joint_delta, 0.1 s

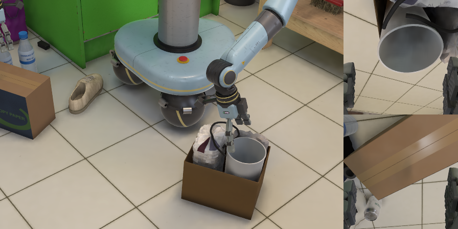R joints 52 0 55 0 -87 0, 628 -242 331, 0 0 -100, 0 100 0, 104. L joints -10 53 88 39 -71 124, 243 603 294, -21 23 -95, -86 -50 7, 104. Torso joints 91. Camera 1092 1323 1240, -50 -61 -62, -79 61 4

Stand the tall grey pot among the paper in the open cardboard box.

R500500501499500500500 L468518546511494536500
